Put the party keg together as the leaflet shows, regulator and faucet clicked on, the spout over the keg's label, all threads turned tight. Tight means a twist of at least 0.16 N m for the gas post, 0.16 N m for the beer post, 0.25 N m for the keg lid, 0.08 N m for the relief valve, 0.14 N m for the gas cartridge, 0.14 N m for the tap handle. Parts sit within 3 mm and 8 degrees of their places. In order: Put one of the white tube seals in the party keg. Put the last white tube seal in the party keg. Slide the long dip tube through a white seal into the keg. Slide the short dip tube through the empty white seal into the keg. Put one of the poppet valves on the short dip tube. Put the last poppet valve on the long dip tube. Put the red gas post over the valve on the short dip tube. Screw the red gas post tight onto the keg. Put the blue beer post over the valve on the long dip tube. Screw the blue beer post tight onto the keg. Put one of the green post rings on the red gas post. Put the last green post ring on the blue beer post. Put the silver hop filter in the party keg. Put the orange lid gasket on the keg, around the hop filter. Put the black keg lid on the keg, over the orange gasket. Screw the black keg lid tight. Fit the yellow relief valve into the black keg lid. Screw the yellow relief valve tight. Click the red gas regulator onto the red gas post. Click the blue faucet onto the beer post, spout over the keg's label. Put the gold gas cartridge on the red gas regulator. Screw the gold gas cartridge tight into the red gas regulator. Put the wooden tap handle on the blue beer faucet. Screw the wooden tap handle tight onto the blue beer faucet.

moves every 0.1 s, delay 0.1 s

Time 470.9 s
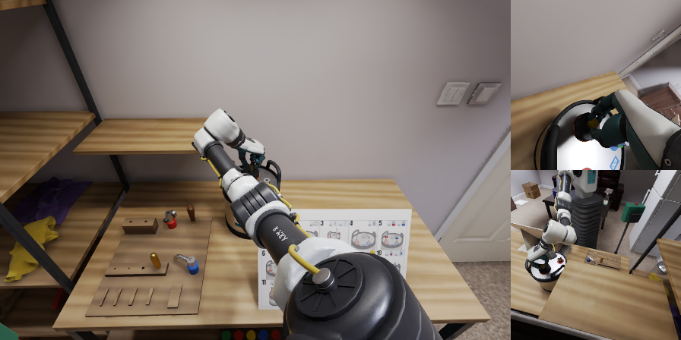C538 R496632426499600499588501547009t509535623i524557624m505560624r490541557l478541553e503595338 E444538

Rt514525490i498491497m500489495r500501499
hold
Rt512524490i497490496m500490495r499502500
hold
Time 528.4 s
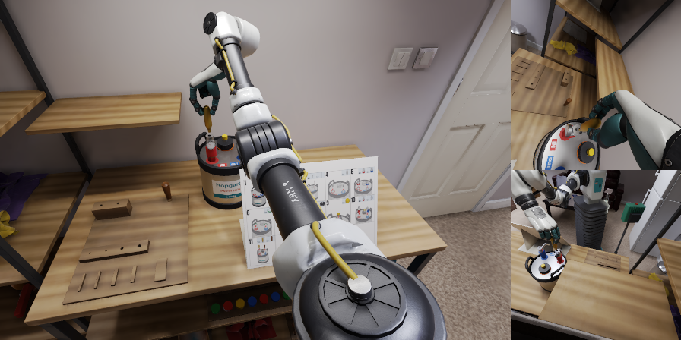C539 R466580420500600500402501519016t514532624i524562625m506563625r490542558l479541553e505565348 E444538

hold
hold
R501498496
hold
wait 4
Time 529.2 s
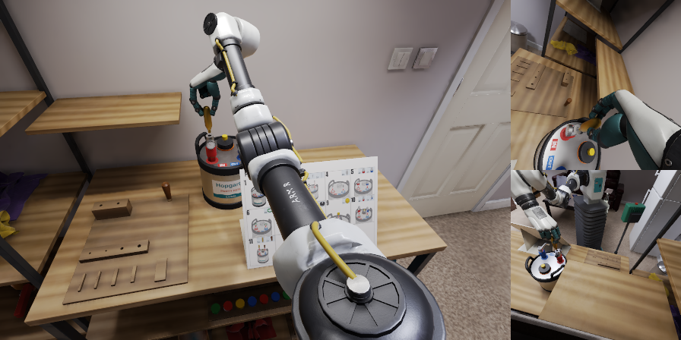C539 R466580419501600500402501519016t514532624i524562625m506563625r490542558l479541553e506566348 E444538

hold
R501499497
R501501497499500501500
R501502497
R501503497499500502500
R501502496499500501500
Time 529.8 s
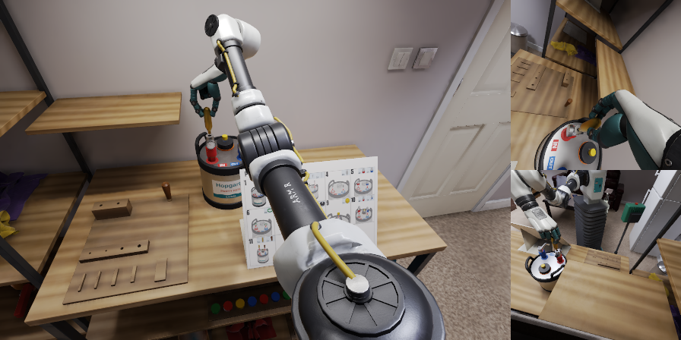C539 R466581419500600499402500519016t514532624i524562625m506563625r490542558l479541553e506566348 E444538

R501501497
R500500497
R500501497
R500502497
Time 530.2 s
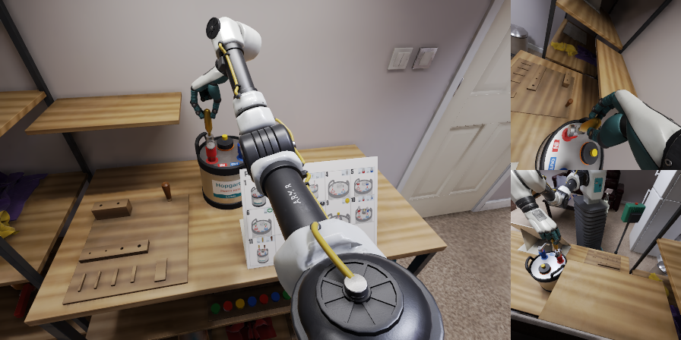C539 R466583419499600498402499519016t514532624i524562625m506563625r490542558l479541553e507567348 E444538

R501503497t502505498
R501504498
R501504498
R500502498
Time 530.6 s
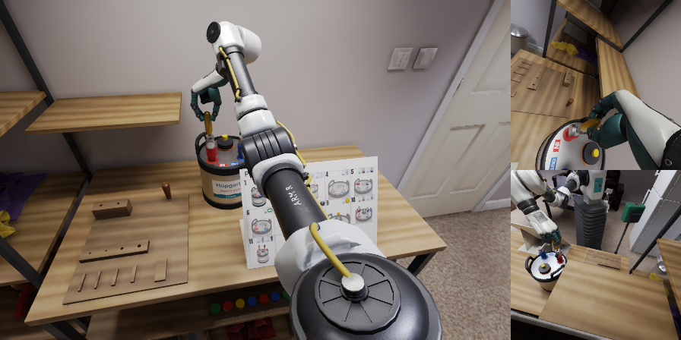C539 R466585419499600498402499519015t516532624i524562625m506563625r490542558l479541553e508569347 E444538

hold
R500498498t500506499i499497499
R501498498t500507499m500496499
Rr499500499l500500499
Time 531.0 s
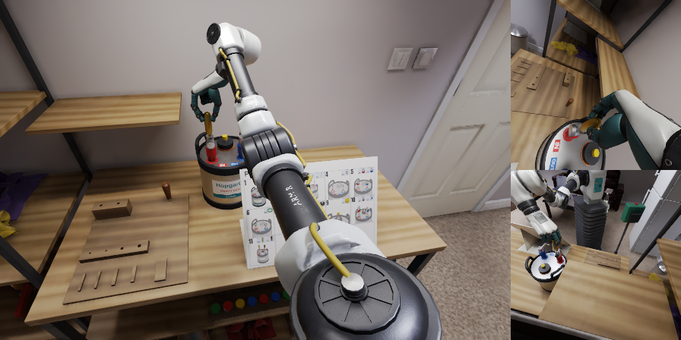C539 R466585419499600498402499519015t515532624i524562625m506562625r490542558l479541553e508569348 E444538

hold
Rl500501499
hold
Rt499505498m500497498r500501499
R500499498500510500500
R500499497500525500500
R500498497500538499500t500506499
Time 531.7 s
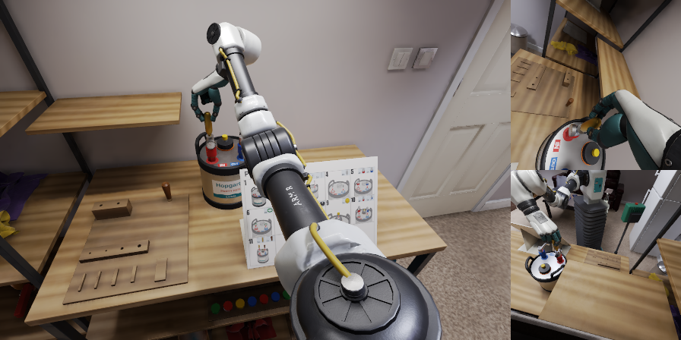C539 R466585419499600498403499522015t515532624i523562625m506563625r490543557l478542552e509570347 E444538

R500498497500547499500t501507499m500496499
R499498498500554499500t502508499
R499499498500559499500t502508498i500496499m500494498
R499499498499560499500r500500499
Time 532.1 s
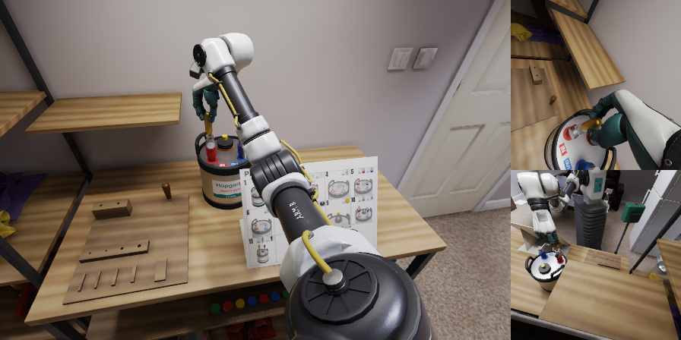C539 R466585419499600498431501572015t514532624i523562625m506563625r490543557l478542552e513582345 E444538

R499499499499560499500l500500499
R500499499499559498500
R500499499499559498500
R500499498499559498500
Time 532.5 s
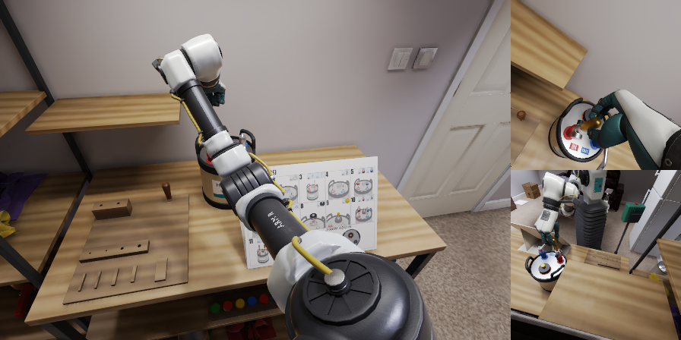C539 R466585419498600498502502600015t514532624i524561625m506563625r490543556l478542551e496585340 E444538

R500498498499550498500
R500498498500539498500
R501498498500530498500
R501499498500527499500t501506498i499498499m500496499
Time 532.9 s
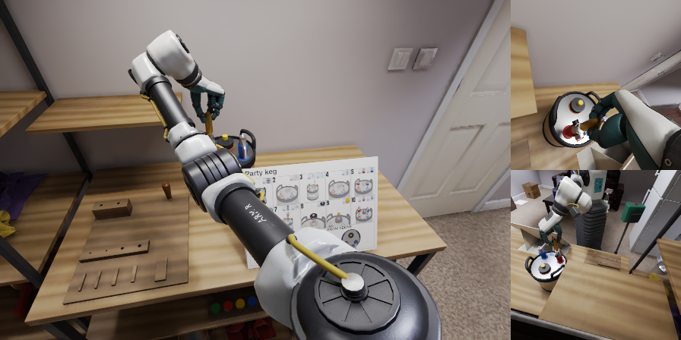C539 R466585419499600498564502577015t514532624i524561625m506563625r490543556l478542551e482573337 E444538

R501499498499519500500t501503499i499499499m500498499
R500499498500501500500t500501500i500499500m500499500
R501498497500484500500t500499500i500502500m500502500
R501499497501474500500t500498500i500502500m500503500
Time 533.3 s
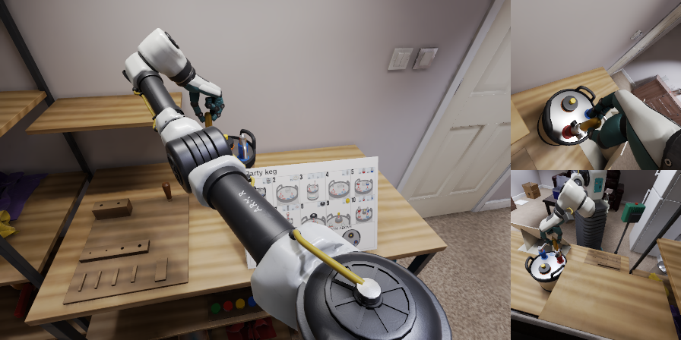C539 R466585420499600498578502562016t515531624i524562625m507563625r490543556l478542551e479567336 E444538

R501498497500472501500t500498500i500502500
R501498498500464501500m500501500
R501497498500454501500m500499500
R501498497501444501500i500501500r500500501l500500501
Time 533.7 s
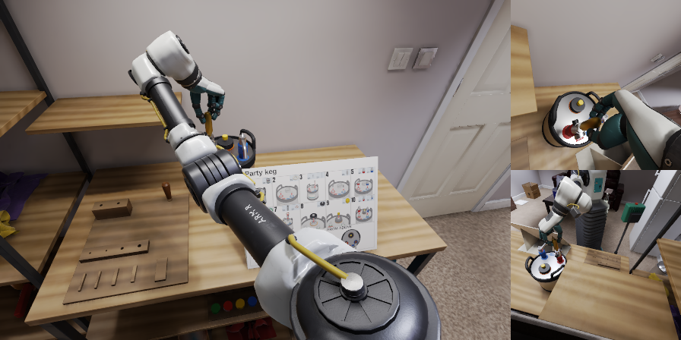C539 R466585419499600497553503585021t515529624i524564625m507566625r490543556l478542551e484577337 E444538

R501498497501440502500t500499500r500500503l500498504
R501498498501438502500r500499503l500499503
R501497498501437502500
R501497498500438502500r500500502l501500502
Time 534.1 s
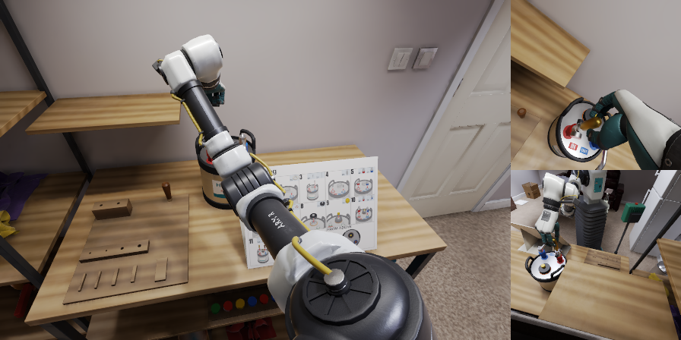C539 R466586419500600498479502598021t514529624i524565625m507565625r490542559l478540554e502586341 E444538

R501497498500440502500r500500502
R501497498500446503500
R500497498500455503500r500499501l500500501
R501497499500464502500m500501500r500499501l500499501
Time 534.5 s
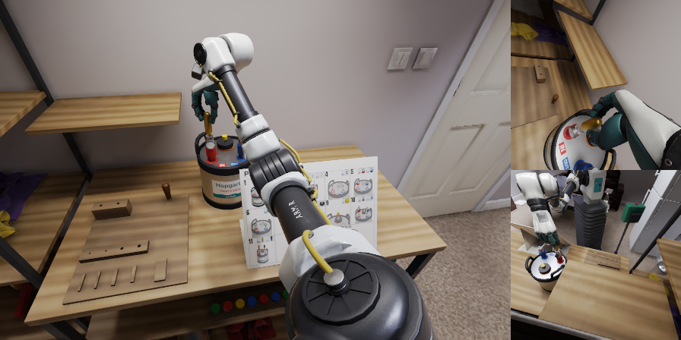C539 R466585419500600498416501555022t514528624i524565625m507565625r490542561l478540555e513579346 E444538

R501498499500470501500
R501498498501473501500t501505500i500495500m500496500r500499505l501499504
R500497497502482500500
R500497497503492499500i500495500m500495500
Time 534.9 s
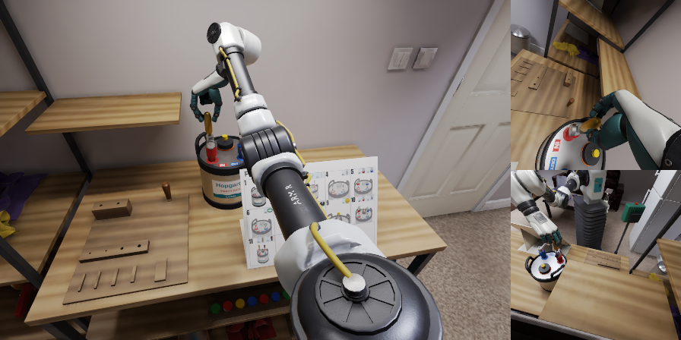C539 R466585419499600498401499514021t515529624i524564625m507565625r490541563l478539557e507566348 E444538

Rt500501500i500499500m500499500
Rt500506498i499498499m500498499r500500499l500500499
Rt500510497i499496499m499497498r500500497l500500497
Rt501511497m499496498l501500497
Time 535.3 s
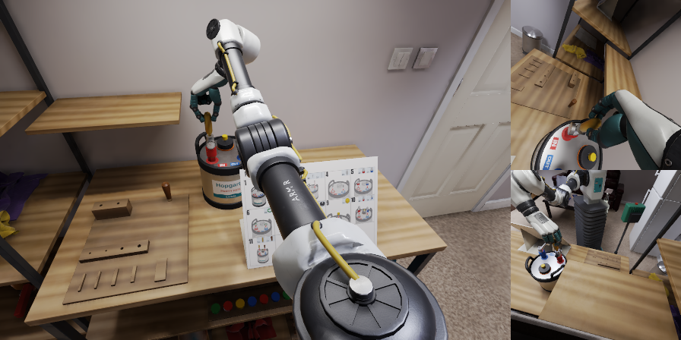C539 R466585419500600500400500506017t515530625i524562626m507562626r490540566l479539560e505564348 E444538

Ri499495498m500495498r500500497
R501498498500508500500r500500497l501501497
R501498498500519500500t500510497i499495498
R501498497500528500500t500507498i499497499m500497499r500500497
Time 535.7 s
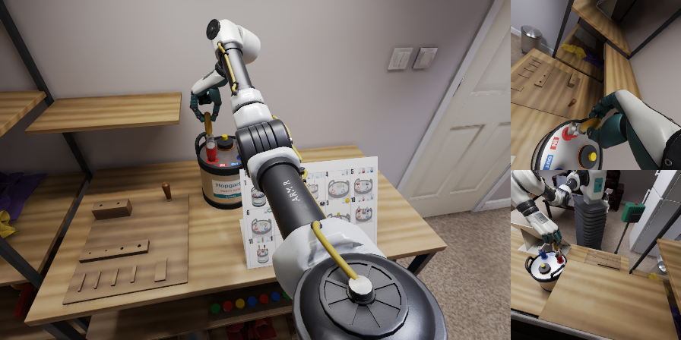C539 R466585419500600500400500509015t515532624i524561625m506562625r490540562l479539556e506565348 E444538

R500498497500532500500t500508498i499496499m499496499r500500497l500500498
R500498497500539500500l500500498
R500498497500548500500t501508498r500501498
R500498498500556500500r500501498l500501498
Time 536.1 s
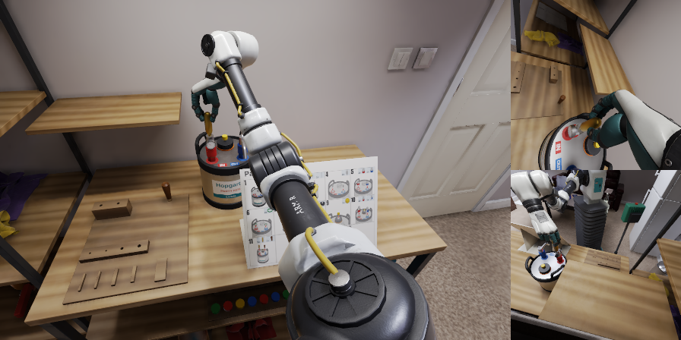C539 R466585419500600500412500548015t514532624i524561625m506563625r490540559l479540553e513578346 E444538

R500498498500560500500t501509498i499495499m500495498
R500498498500562500500m500494498r500501499
R500498498500564500500r499501499l500501499
R500498498500564499500
